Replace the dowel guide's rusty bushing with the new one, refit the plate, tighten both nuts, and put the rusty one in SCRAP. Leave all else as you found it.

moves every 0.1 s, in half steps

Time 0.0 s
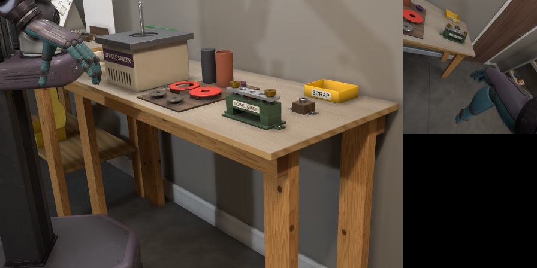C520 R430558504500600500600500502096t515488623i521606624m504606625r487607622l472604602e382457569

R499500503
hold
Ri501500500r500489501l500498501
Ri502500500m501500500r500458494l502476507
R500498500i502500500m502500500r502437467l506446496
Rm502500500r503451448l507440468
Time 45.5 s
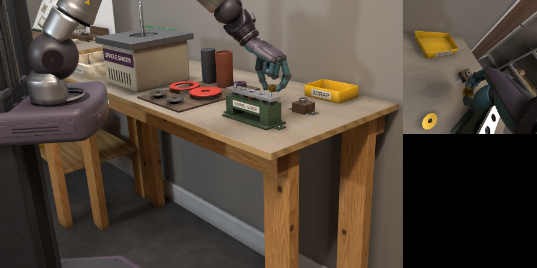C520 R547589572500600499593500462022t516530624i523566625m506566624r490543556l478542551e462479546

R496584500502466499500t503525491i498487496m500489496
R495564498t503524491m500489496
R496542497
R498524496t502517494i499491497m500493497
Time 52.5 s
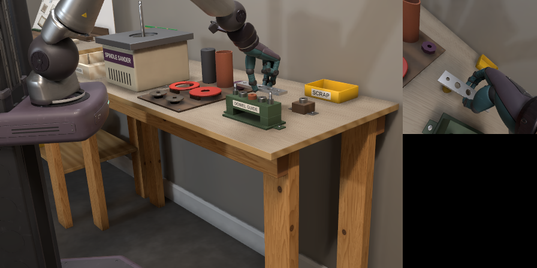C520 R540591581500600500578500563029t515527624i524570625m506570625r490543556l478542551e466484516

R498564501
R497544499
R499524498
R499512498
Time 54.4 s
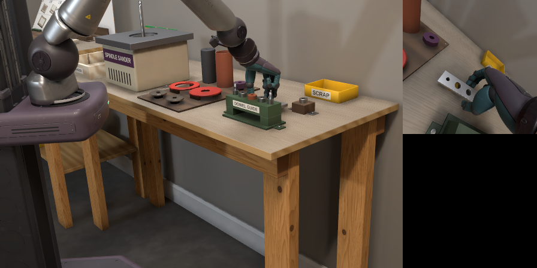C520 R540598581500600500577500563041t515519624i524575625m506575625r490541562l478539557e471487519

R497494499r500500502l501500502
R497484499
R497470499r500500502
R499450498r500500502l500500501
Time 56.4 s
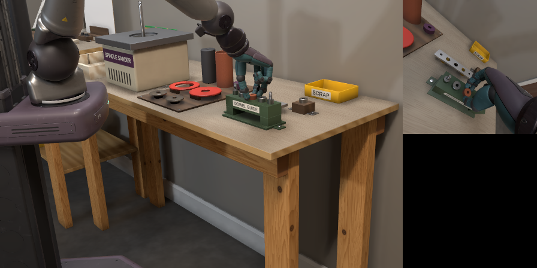C520 R532586554500600500579500561019t515530624i524564625m506563625r490540566l478539560e452483495

Rt500504499i499496499m500498499
Rt501515495i499490497m499494496r500500497l501500498
Rt502522491i498487496m499489494
Rt502521492r500500497l501500497
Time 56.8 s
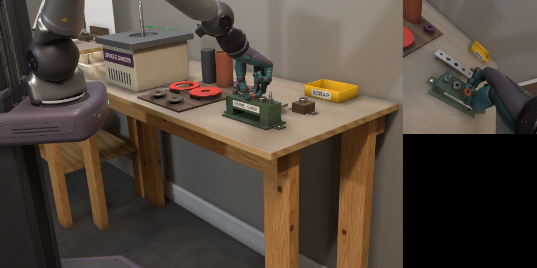C520 R532586554500600500579500561014t515533623i524563625m506561624r490540564l479539558e452483495

Rt503521492i498487496m500490496r500500497
Ri498486496l500500498
Rt503521492r500500497l500500498
R498498501l500500498
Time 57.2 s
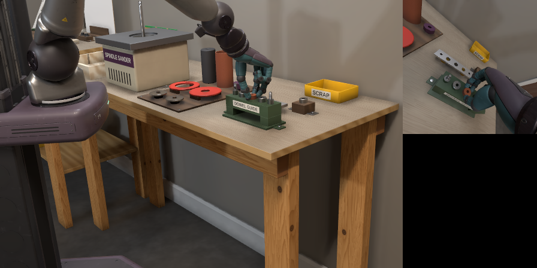C520 R532586554500600500579500561014t514533623i524563625m506561624r491540561l479539555e452483495

R496498502t504522492r499500497l500501498
Rt504523491i497486495m500490496l500501498
Ri497485495r500501498l500501498
Rm499489495r500501498l500501498
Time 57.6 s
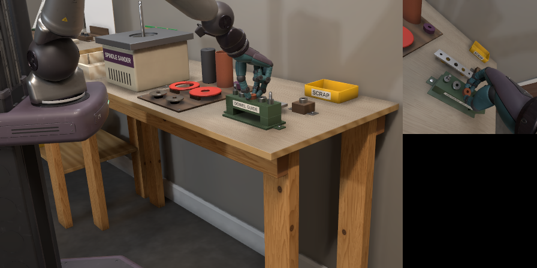C520 R532586554501600500579499561014t514533623i524563625m506561624r490541558l478541552e452483495

hold
hold
R498496501t505524490r500502499l500501499
R498492501
R498482501
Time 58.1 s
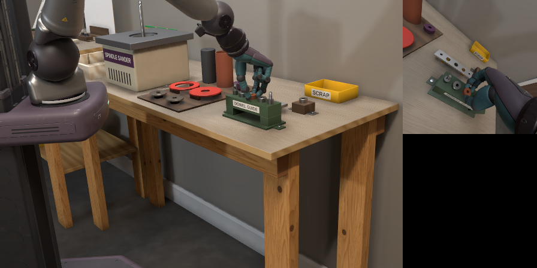C520 R532586554500600500579500561013t514533623i524563626m505560624r490542556l478542551e452483495

R496472502
R496462502
R498454501
R505442509t504523491i497483494
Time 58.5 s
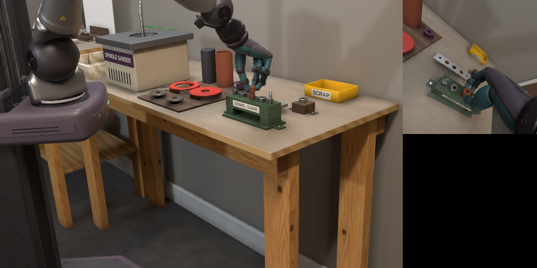C520 R532580554500600500579500561013t515534623i524564626m505560624r490543556l478542551e449482495

R515440519
R536452544m501491496e522498525
R557468572e555508541
R575484592
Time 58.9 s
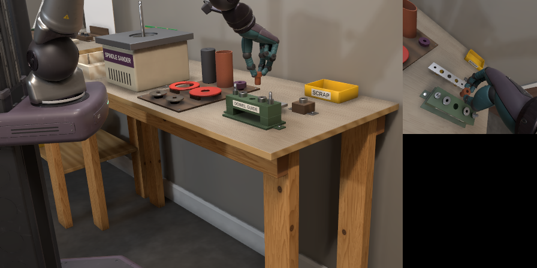C520 R538573562500600500579500561013t515534623i524563626m506560624r490543556l478542551e451481498

R581492604
R586496609
R584500610
R576514598
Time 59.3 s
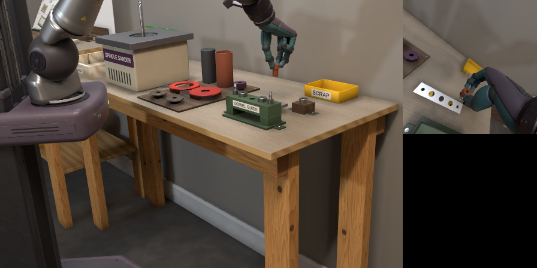C520 R550573577500600500579500562013t515534623i524563626m506560624r490543556l478542551e465485509

R563532582
R542560555
R523584531
R508592512
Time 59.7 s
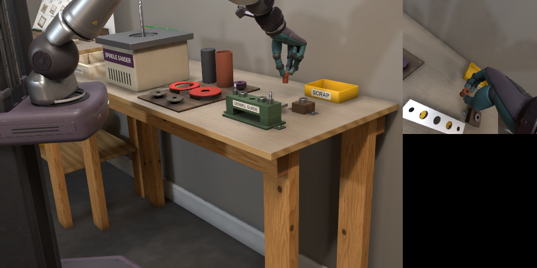C520 R559583588500600500579500561013t515534623i524563626m506560624r490543556l478542551e476492518

R501586502
R499566498
R499548498
R497528499
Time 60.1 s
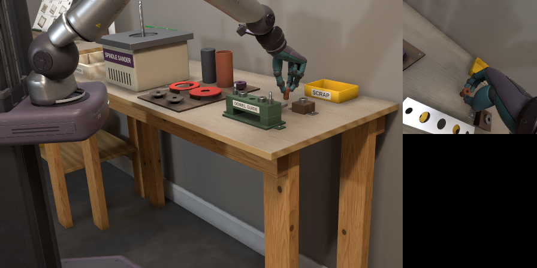C520 R559593588500600500579500561013t515534623i524563626m506560624r490543556l478542551e480496521

R497516499i497482493m499492497
hold
hold
hold
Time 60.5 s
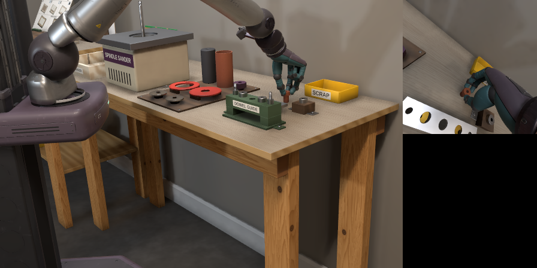C520 R559595588500600500579500561013t514534623i525563625m506560624r490543556l478542551e481497521

Rt503517494i496487495m500494497
Rt501506498i499496498m500498499
Rt500499500i500501500m500501500
Rt500497500i501503500m500503500
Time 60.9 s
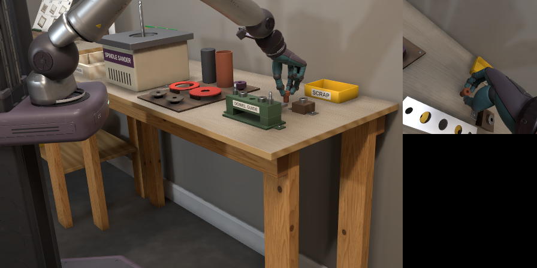C520 R559595588500600500579500561016t514531623i525564625m506561625r490543556l478542551e481497521

Rt500496500i500505500m500505500
Rt501495500m500507500r500498504l501498502
Rt501496501i499502500r500499504l500499503
Ri499500500m501502501r500498507l500499504
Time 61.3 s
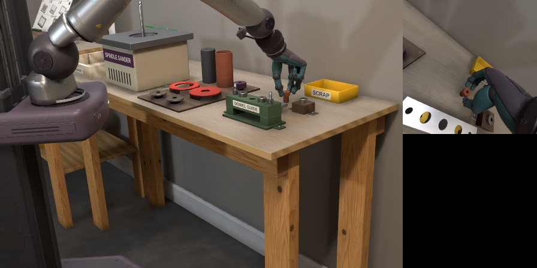C520 R559595588500600500579500561026t515527624i525569625m506567625r490541559l478541553e481497521

Rl500499503
Rr500500504l501498504
Rr500500502
Rr500500502l501499503
hold
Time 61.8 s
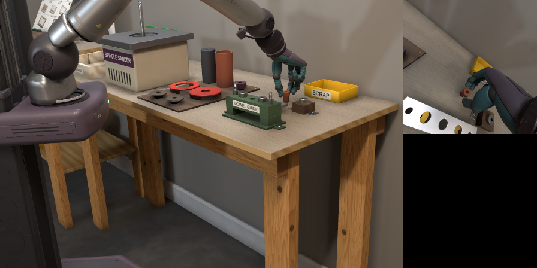C520 R559595588500600500579500561027t515526624i524568625m507567625r490540565l479539558e481497521

R499496498
R499490498r500500501e501504493
R499480498
R498470496t500498500i500501500m500502500
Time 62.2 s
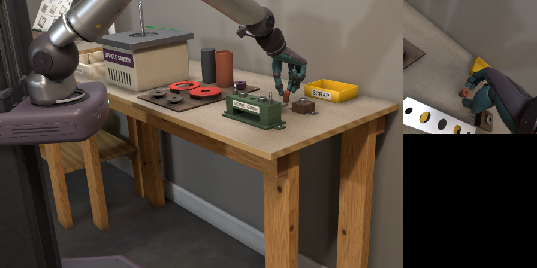C520 R559594588500600500579500561027t515526624i524568625m507567625r490540566l479539559e481497521

R502460490
R504458478t500499500
R514466450
R525480422
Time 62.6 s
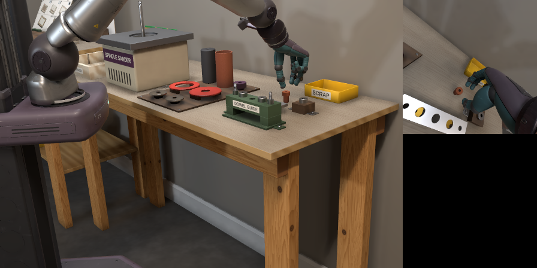C520 R561588584501600500579500561030t515524624i524569625m507569625r490540566l479539559e479495517

R530490406
R530496406
R524498420
R518498439
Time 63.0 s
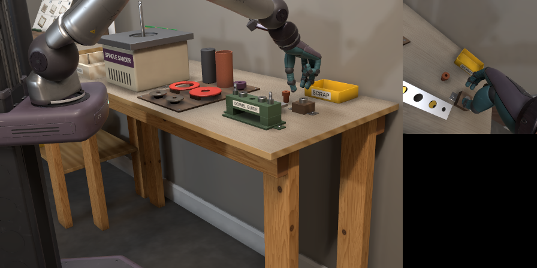C520 R566587570500600500579500561030t515524624i524569625m507569625r490540566l479539559e478499507

R511498460
hold
R502498490
hold
